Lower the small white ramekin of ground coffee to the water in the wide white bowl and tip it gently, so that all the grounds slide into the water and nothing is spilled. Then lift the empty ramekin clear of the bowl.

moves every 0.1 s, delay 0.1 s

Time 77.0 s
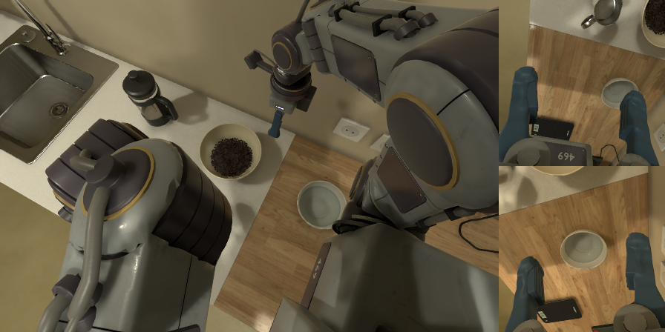C569 R516611320500600500544500590072e530524267 L473590266500600500545500589072e483532206

hold
B502503505
B507511517
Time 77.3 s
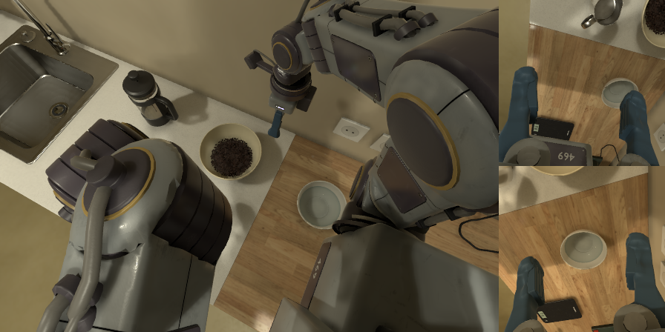C569 R516610320500600500544500590072e529524267 L473590265500600500544500590072e482532205

B514522533
B520533548
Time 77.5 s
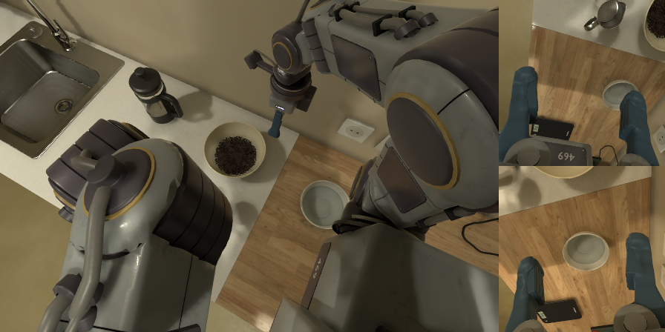C569 R514610318500600500541500591072e529523265 L473590261500600500542500591072e484531202

B525542560
B527548568
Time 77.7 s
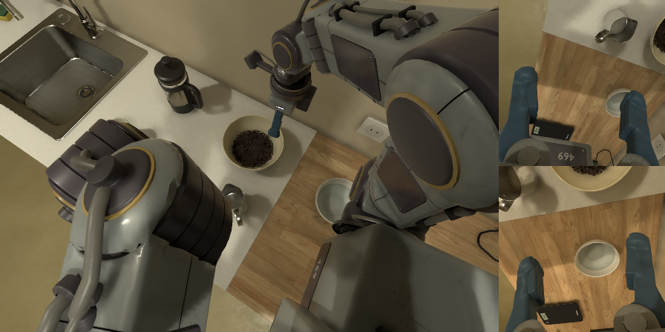C569 R511613316500600500540500592072e527527264 L470593259500600500540500592072e483535199

B528550572
B527548570
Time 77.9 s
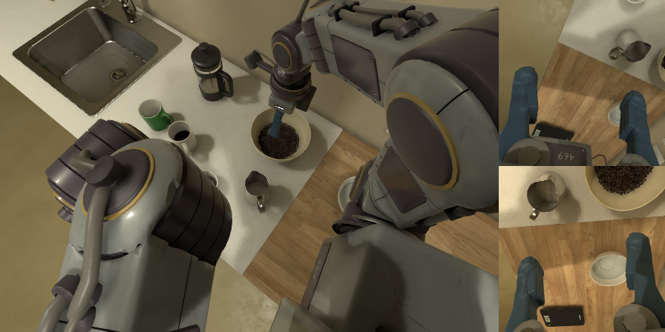C569 R506611317500600500539500592072e522524265 L466590260500600500540500592072e479532200

B525543564
B522536553
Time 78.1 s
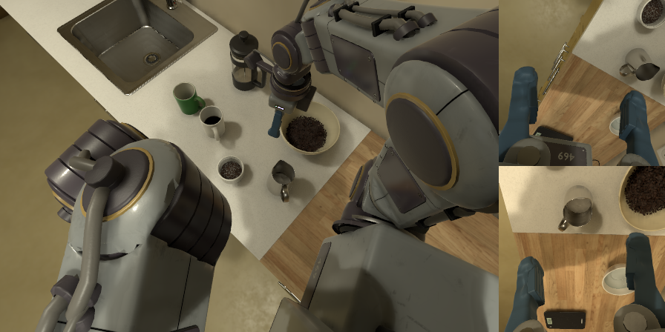C569 R510609318500600500541500591072e526522265 L469588261500600500541500591072e481530202

B516527540
B510516523
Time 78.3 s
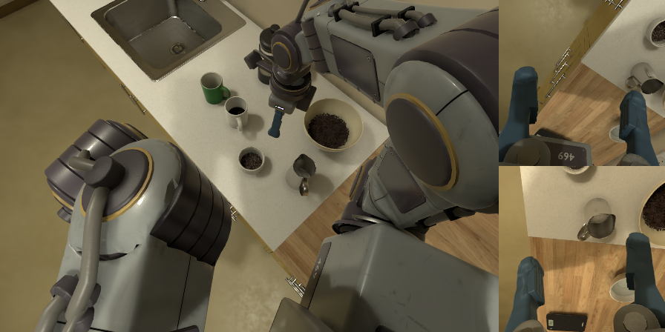C568 R516614317500600500541500591072e531527265 L474593261500600500542500591072e486535201

hold
hold
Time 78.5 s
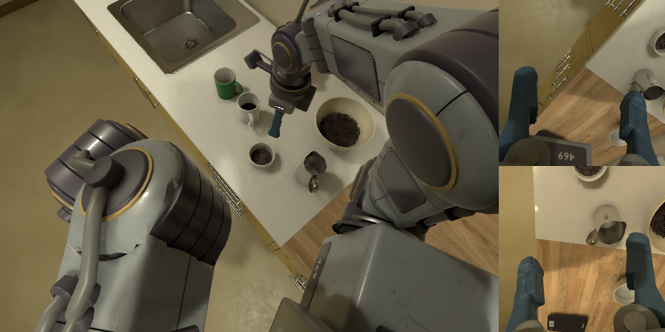C569 R514611318500600500544500590072e528524265 L471590263500600500545500590072e481532203

hold
hold
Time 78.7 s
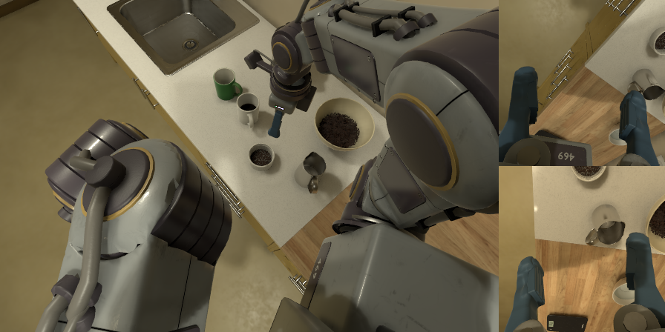C568 R518610321500600500546500589072e530523268 L474590267500600500546500589072e482531207

hold
R495507502498500497500
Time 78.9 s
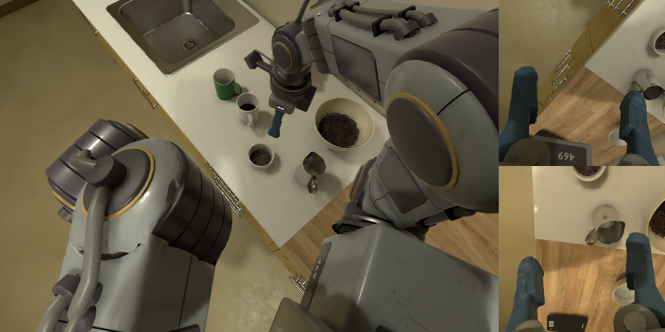C569 R515611318500600500544500590072e528524265 L471590263500600500545500589072e481532203

R490515504496500493493
R484525506494500488500
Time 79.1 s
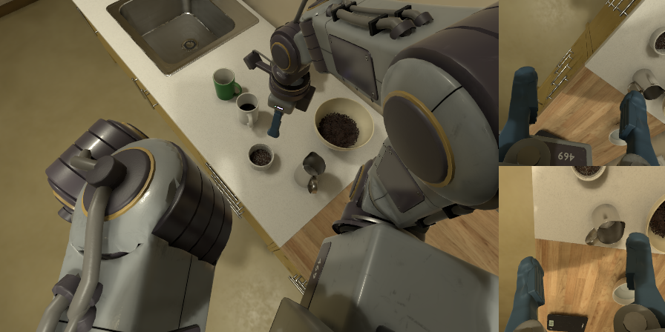C569 R513612318503600498544500590072e526524267 L471590263500600500545500589072e481532203

R480533507493500484488
R477539508491500481500
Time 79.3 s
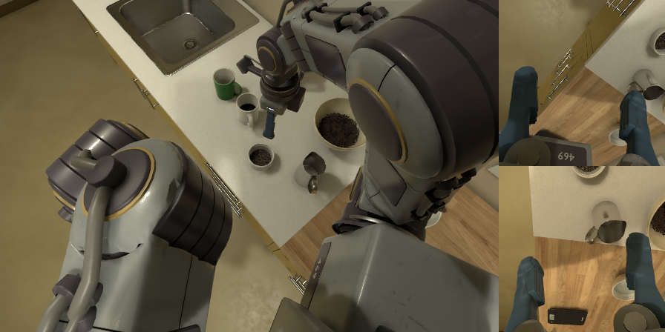C569 R511617320511599495544500590067e521527272 L471590263500600500545500589072e481532203

R476544508490500480488
R477547508490500479500
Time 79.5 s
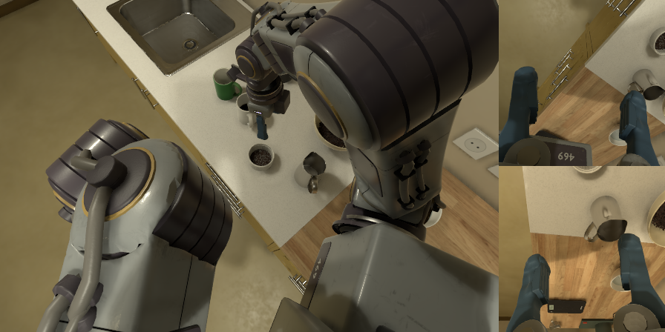C569 R507623321521597489544500590055e514531280 L471590263500600500545500589072e481532203

R479549507490500479495
R481551507490500479500
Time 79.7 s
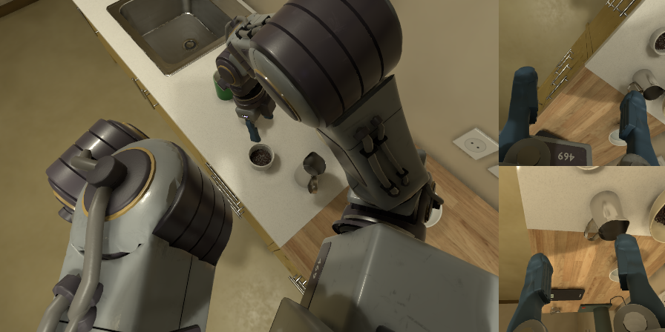C568 R507630325532593483546500589051e510537290 L474590267500600500546500589072e482531206

R482552506490500479495
R484553506490499479500
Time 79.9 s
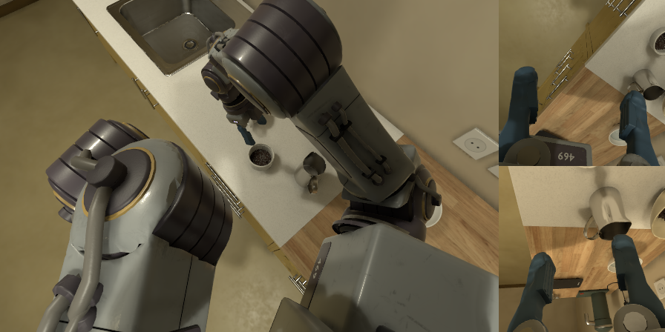C568 R504638326543588478546500589046e504546297 L474590267500600500546500589072e482531206

R485554505490499479495
R487555504490499479500
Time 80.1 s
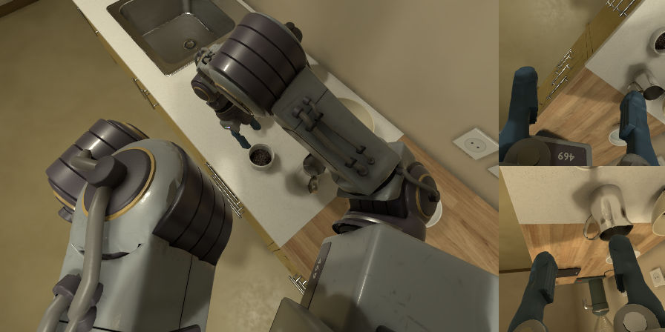C568 R501646327553581473545500589042e500557303 L474589267500600500546500589072e482531206

R489555504490500480496
R492552503491500482500
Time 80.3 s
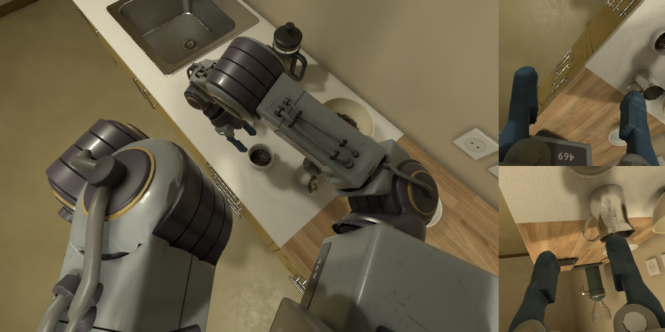C568 R499655328562572469545500589038e498569308 L474589267500600500546500589072e482531206

R495547502492500484500
R497539501494500487500
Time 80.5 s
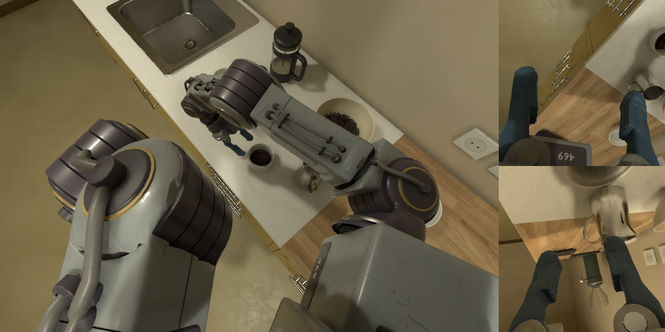C568 R498662328568564466545500589038e499582311 L474589267500600500546500589072e482531206

R498531501495500489500
R499520500
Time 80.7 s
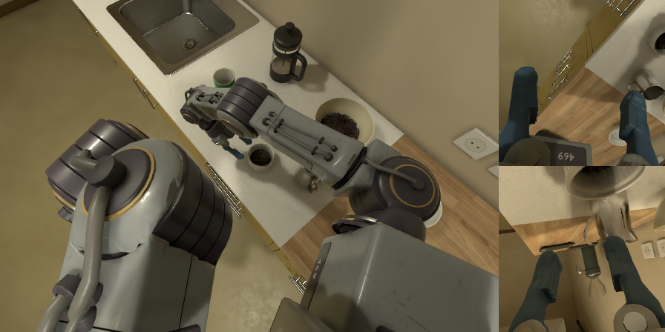C569 R494668325573559465544500590038e497594309 L471590263500600500545500589072e481532203

R500511500498500497497
hold
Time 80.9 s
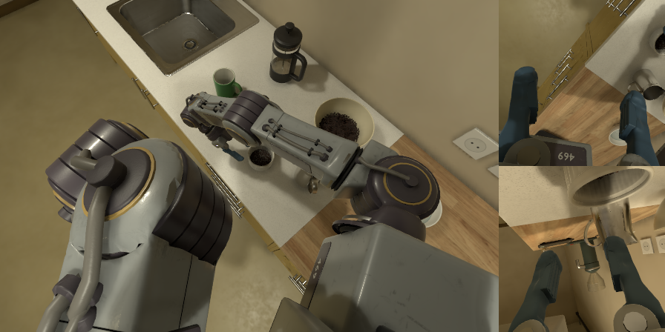C569 R494671325575556464544500590038e498599309 L471590263500600500545500589072e481532203

hold
hold
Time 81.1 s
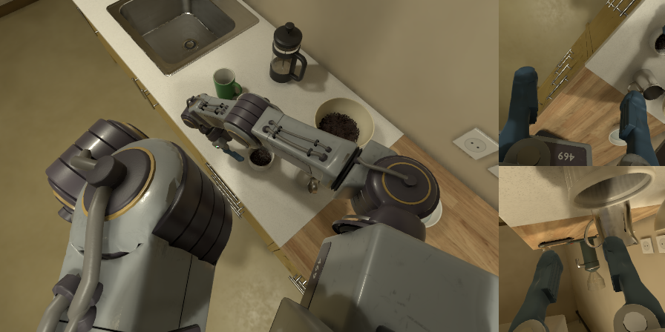C569 R494671325575556464544500590035e498600309 L471590263500600500545500589072e481532203

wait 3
R505506497
R510513494
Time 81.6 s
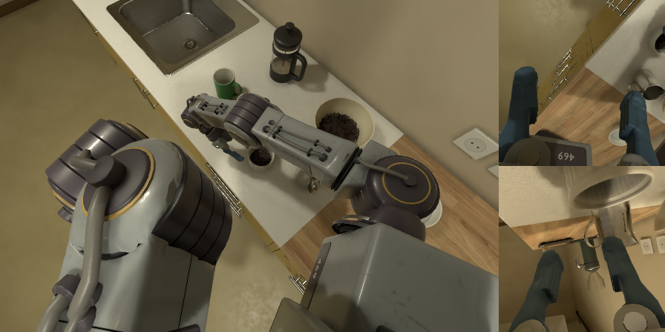C569 R494671325574556464544500590035e498599309 L471590263500600500545500589072e481532203

R517523490
R520529488
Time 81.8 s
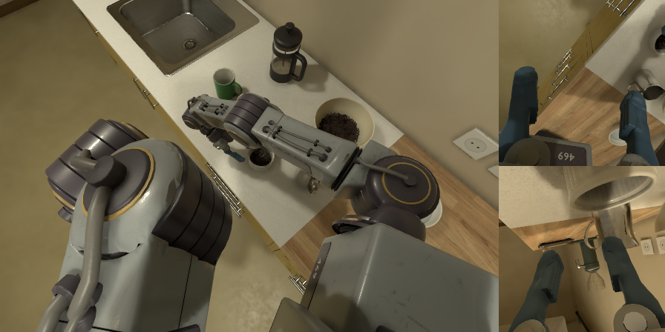C568 R499673327574556463545500589035e501599312 L474590267500600500546500589072e482531206

R521533488
R519533490
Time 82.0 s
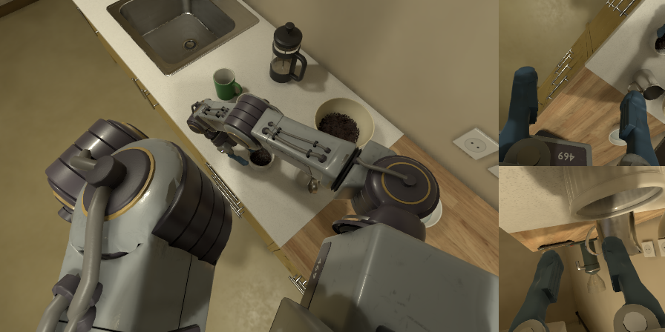C568 R503677325574556463545500589035e501601312 L474590267500600500546500589072e482531206

R515529492
R510524495
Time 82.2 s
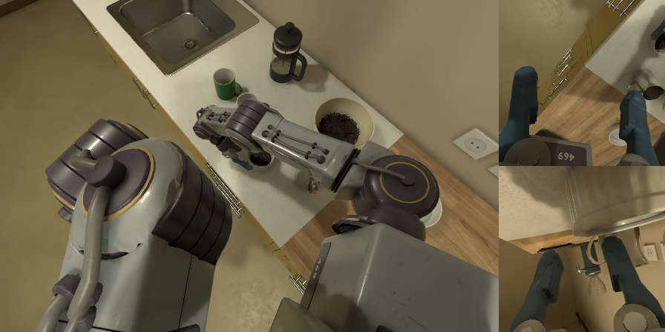C569 R502683321575556464544500590035e499605308 L471590263500600500545500589072e481532203

R506516497
hold
